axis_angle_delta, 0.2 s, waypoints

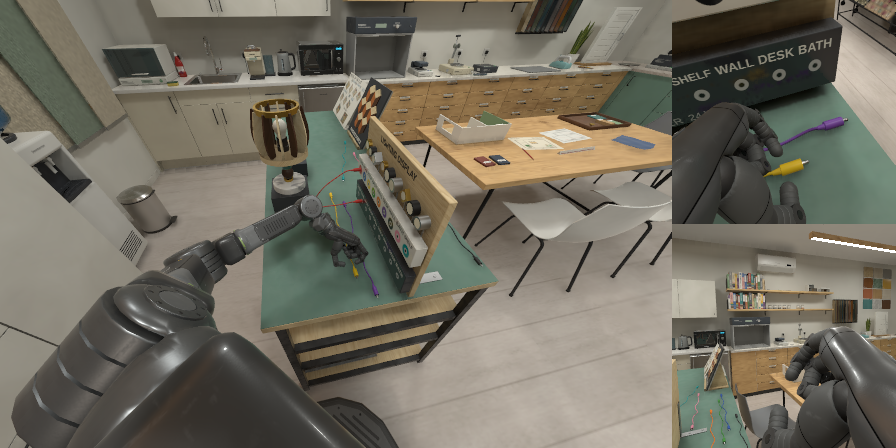R 385 -332 452, 38 79 -49, 79 1 62, 15, tips 17 25 107, 17 68 108, 6 43 75, -10 40 66, -22 39 60. L 421 246 35, -34 -36 -87, -73 68 0, 15, tips 17 -26 107, 17 -68 108, 7 -43 74, -10 -40 66, -22 -39 60. Base. Head 35 44. Camera 60 47 608, 59 41 -69, 57 -82 0

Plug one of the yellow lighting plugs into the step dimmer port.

right position: 0.0 0.0 0.0; rotation: -0.31 -0.93 0.22 0.1; gripper: 1.5; thumb: 0.0 0.0 0.0; index: 0.0 0.0 0.0; middle: 0.0 0.0 0.1; ring: 0.0 0.0 0.0; little: 0.0 0.0 -0.2
left position: 0.1 -0.2 -0.4; rotation: 0.55 -0.32 -0.78 0.2; gripper: 1.6; thumb: 0.0 0.1 0.0; index: 0.0 -0.1 0.0; middle: 0.0 0.0 0.0; ring: 0.0 -0.1 -0.1; little: 0.0 0.0 0.0
base: 0.0 0.0 0.0
head: -1.0 -0.9
